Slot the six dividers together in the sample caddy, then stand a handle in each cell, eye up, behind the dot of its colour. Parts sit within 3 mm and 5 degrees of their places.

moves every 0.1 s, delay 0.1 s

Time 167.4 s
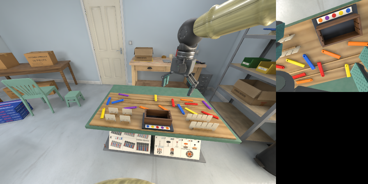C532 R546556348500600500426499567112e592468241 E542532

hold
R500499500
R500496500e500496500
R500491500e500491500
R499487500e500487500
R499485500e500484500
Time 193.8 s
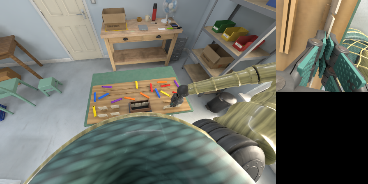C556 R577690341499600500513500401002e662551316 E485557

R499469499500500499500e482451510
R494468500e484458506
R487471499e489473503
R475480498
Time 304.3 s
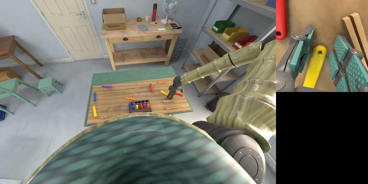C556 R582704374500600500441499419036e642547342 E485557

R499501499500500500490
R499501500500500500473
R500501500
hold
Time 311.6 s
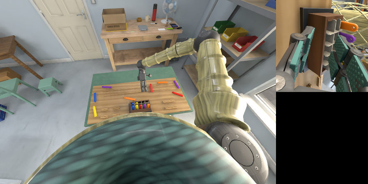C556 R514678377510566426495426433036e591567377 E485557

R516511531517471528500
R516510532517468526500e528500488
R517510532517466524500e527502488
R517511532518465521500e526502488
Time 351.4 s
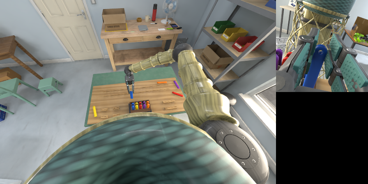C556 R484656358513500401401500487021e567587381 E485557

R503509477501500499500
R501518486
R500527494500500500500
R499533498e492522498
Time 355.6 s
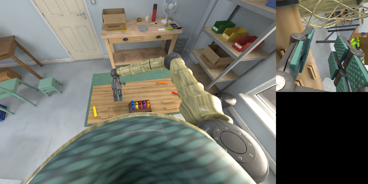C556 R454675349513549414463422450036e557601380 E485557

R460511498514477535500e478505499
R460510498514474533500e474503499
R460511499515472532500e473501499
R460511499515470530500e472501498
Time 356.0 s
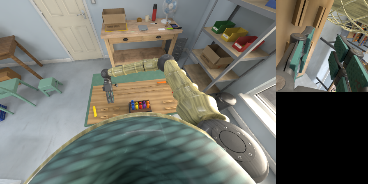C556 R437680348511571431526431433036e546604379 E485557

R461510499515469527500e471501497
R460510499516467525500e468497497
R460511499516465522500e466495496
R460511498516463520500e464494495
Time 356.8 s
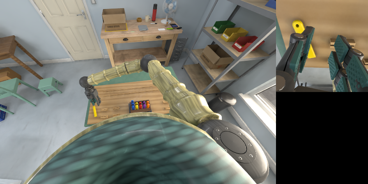C556 R401689348503598479600496496036e516601375 E485557

R471508499514470505500e468489491
R479506500511479504500e477492493
R488503500507486502500e485495495
R496501500
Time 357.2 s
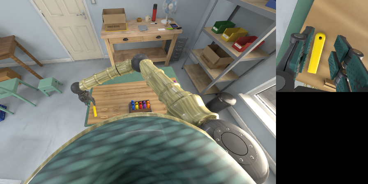C556 R390692348500600498593500535036e502597371 E485557

R499500500
hold
hold
R500505500
R500511500
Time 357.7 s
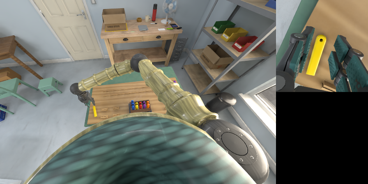C556 R389692348500600500592500538036e500597371 E485557

R501520500
R501526501e500515496
R501526500e499518495
R500519500e499513496
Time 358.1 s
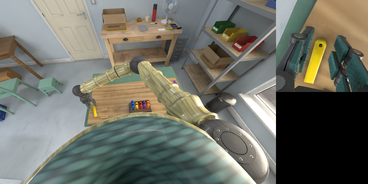C556 R390700348500600499592500538036e499601369 E485557

R500511500
hold
hold
hold
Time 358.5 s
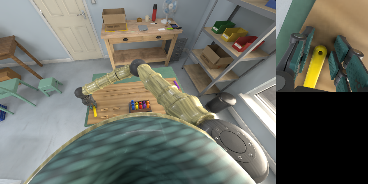C556 R389706348500600500592500538036e499604368 E485557

R500501500500500500490
R500501500500500500490
R500501500500500500490
R500501500500500500474
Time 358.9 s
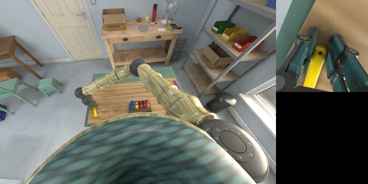C556 R389706348500600500592500538026e499604368 E485557

hold
hold
hold
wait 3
R500494500
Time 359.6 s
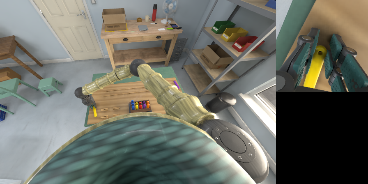C556 R389706348500600500592500538021e499604368 E485557

R501487500
R503476500499502500500e506488506
R506469500497505499500e512487508
R514472502494513498500e517492509
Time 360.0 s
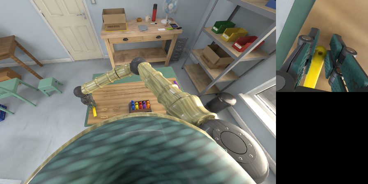C556 R390700348500600499593500537021e500601370 E485557

R523479504490521497500e525499510
R531485505487528495500e535505511
R538486505484534492500e540507511
R540486505483536489500e541509509
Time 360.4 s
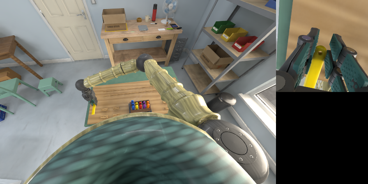C556 R399690349502599486600499509021e512599374 E485557

R541486506484536486500e541506508
R541487506484536484500e538503507
R540486505484535482500e537504505
R541486505484533479500e535504503
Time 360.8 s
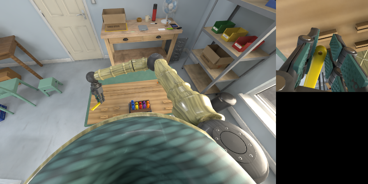C556 R417684352505592461588477458021e529601378 E485557

R540487505484532478500e532501503
R540486506485531475500e531497503
R540485506486529473500e529497502
R540485506486527471500e527496501
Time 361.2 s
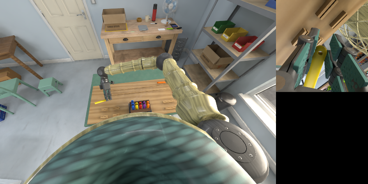C556 R435678354508578438546442433021e545601380 E485557

R540486506486525470500e525494501
R541486507486523468500e524493501
R541486507486522467500e523492501
R540485506486520465500e522491500
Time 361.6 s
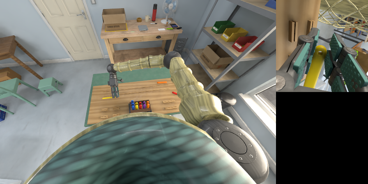C556 R452671357511559420489421440021e557598380 E485557

R540485506487517464500e519490500
R540486506487514463500e517489500
R540486507487513462500e517487500
R540485508487510461500e514487500
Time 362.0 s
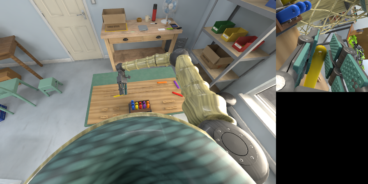C556 R470664359513535407436432465021e566594380 E485557

R540485507487507461500e512487500
R536487506489505464500e511488500
R531489505491503469500e509489500
R522492504493501478500
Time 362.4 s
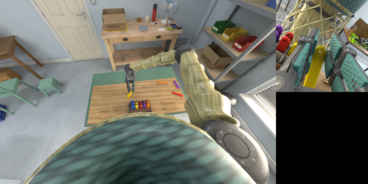C556 R487658362513510401405474485021e572588380 E485557

R513495502495499486500
R505498501
hold
R499500500500500500500
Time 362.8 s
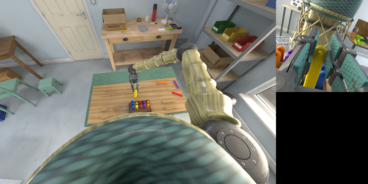C556 R493656363514500401401496486021e573585380 E485557

hold
R500500498
R501500494
R502500487
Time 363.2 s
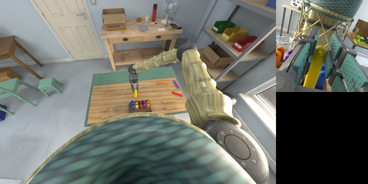C556 R493656363514499401401496486021e573585380 E485557

R503500478501500499500
R503502473e514498497
R503509478e510507497
R503518485500501499500
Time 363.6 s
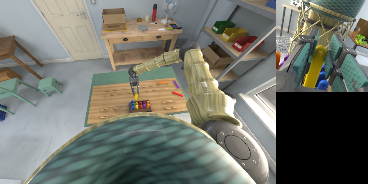C556 R495656353514500401401497486021e577584380 E485557

R501527493
R500533498500500500500
R500532500e489522499
R500528500e493518498
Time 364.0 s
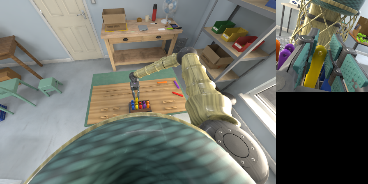C556 R495669351513500401401497487021e575591379 E485557

R500521499e493513499
R499515499e495510499
R499508500
hold
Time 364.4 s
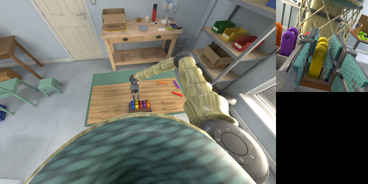C556 R495677351514500401401497486021e572597379 E485557

hold
R500500499500500500510
R499500500500500500505
R499500500
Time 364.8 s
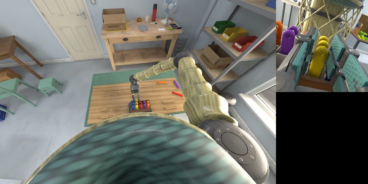C556 R495678351514500401401497486032e572598379 E485557

hold
hold
hold
hold
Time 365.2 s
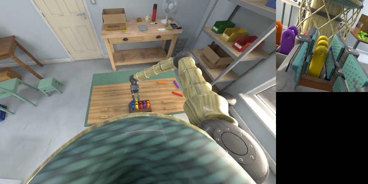C556 R495678351514500401401497487026e572598379 E485557

hold
hold
R500493500
R500486500
R500478500
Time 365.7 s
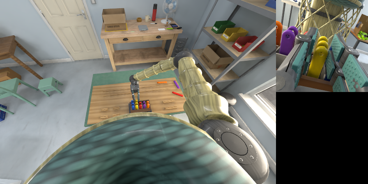C556 R495676351513500401401497487026e572597379 E485557

R501474500501500499510e510483501
R506481502504500496500
R514493505508500492500
R527504510514502484500
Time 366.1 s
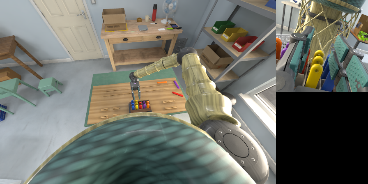C556 R496668351514503401401500486036e576590379 E485557

R538509514521504478500e526462497
R548512518526507474500e532456494
R553514520529509471500e533452491
R554515521530513471500e533452488
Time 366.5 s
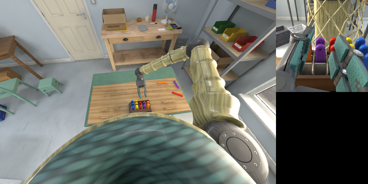C556 R512671357512527404405533497036e587575378 E485557

R554515521530516472500e533454485
R554514521529519474500e535456481
R555513522530521475500e534459479
R555514522529524478500e535462476
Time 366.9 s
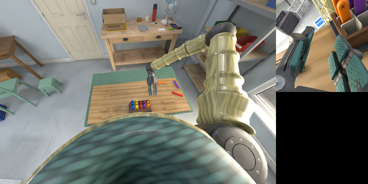C556 R536678366509561421431561539036e602555371 E485557

R554513522529526481500e535467474
R554513521529529483500e534469472
R554513521528531486500e530471472
R555513522528532489500e528475472
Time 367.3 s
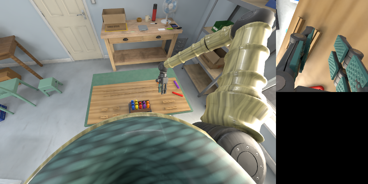C556 R560684375506587450474549583036e617540360 E485557

R553513522527532492500e523478475
R548511519524530495500e517481480
R541509516520526497500e510484486
R529506512514519499500e504490492
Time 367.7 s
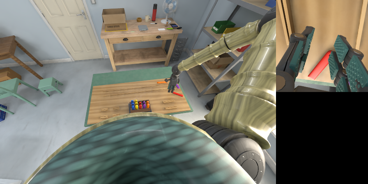C556 R582690384501599485523514596036e628531349 E485557

R517504507509512500500
R508502504
R502500501
hold
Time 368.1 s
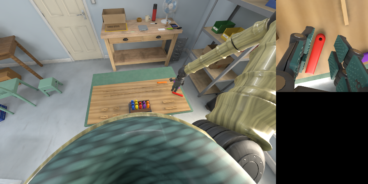C556 R591692388500600500543500590036e630528346 E485557

hold
R499505499
R498511499
R498520499
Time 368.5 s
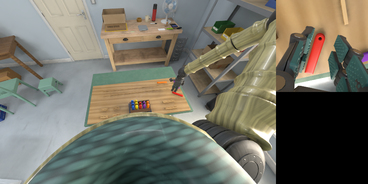C556 R591693388500600500542500591036e629528347 E485557

R498526500e494520513
R498525500e496520511
R499520499e494515510
R499511500e496508506
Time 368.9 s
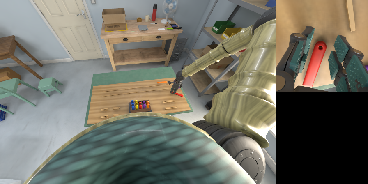C556 R591703387500600499542501591036e626536352 E485557

Re499503502
R500502500
hold
hold
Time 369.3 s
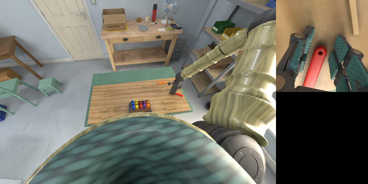C556 R591706388500600500542500591036e625538354 E485557

R500501499500500500464
hold
hold
hold
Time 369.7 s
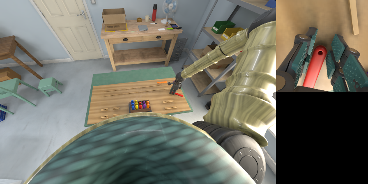C556 R591706388499600500542501591022e626538354 E485557

hold
hold
R500494500
R499486499
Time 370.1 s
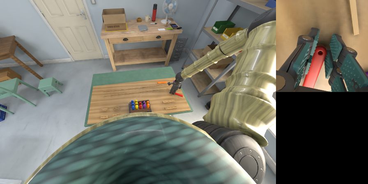C556 R591706387500600500542500591021e626538354 E485557

R496475499499498500500
R493468497496495499500e508482486
R483470495491489499500e506491491
R473476492486482500500
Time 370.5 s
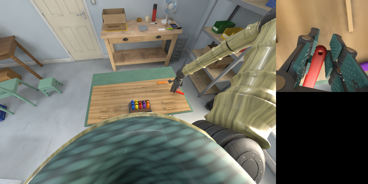C556 R589695387500600496537504593021e628531350 E485557

R463481490481475502500e493508509
R455482488477470504500e486515517
R452481487475469506500e480518522
R451480487475470509500e474520525
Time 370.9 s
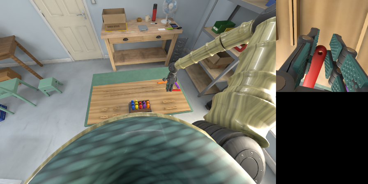C556 R572686382504595468499532595021e625533352 E485557

R451481486474471512500e473524525
R451481486473472515500e471525525
R451481486473474518500e470527524
R452480487473476520500e469530523
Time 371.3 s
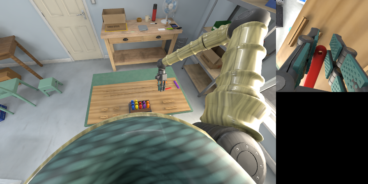C556 R552678377508578438454558567021e613542363 E485557

R452480487472477522500e468533522
R451480487472480523500e468535520
R451480486472483525500e468537518
R452480487472485526500e469536515
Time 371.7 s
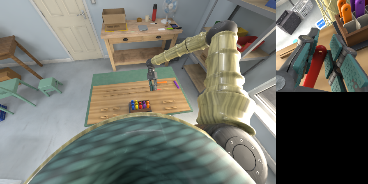C556 R531669372511551414419555522021e599555372 E485557

R452480487472488527500e469539513
R452480487472491528500
R457482488474494526500
R464485490477497523500e478536505
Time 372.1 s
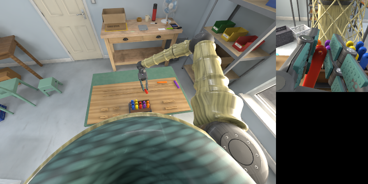C556 R511659367513518403402520491021e586570378 E485557

R474490493483499516500e486529502
R484494495490500510500e491517501
R493497498495500505500e497510500
hold
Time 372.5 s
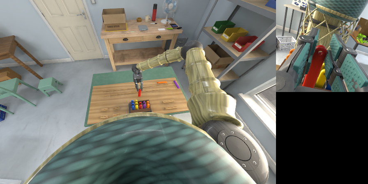C556 R502656364514500401401496486021e579582379 E485557

R499500499
hold
hold
hold
R501500494
